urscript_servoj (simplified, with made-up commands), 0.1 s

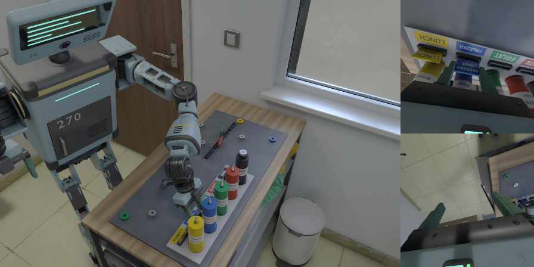R joints 125 68 -80 117 -73 108 -137, 375 -333 358, 9 1 -100, -17 99 0, 110. L joints 98 15 -102 67 70 -69 74, 622 112 64, 32 9 -94, -27 96 0, 53. Torso joints 490. Base. Camera 1141 -373 1025, -55 54 -64, 70 72 0
right: servoj([2.1803, 1.1791, -1.3986, 2.0466, -1.2667, 1.8832, -2.3857])
right: rq_move(0)
left: servoj([1.7052, 0.2683, -1.7760, 1.1761, 1.2293, -1.2039, 1.2928])
left: rq_move(131)
set_torso([0.490])
set_base([0.000, 0.000, 0.0000])

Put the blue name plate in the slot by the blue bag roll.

left: servoj([1.6966, 0.2664, -1.7773, 1.1705, 1.2233, -1.1967, 1.2927])
left: rq_move(140)
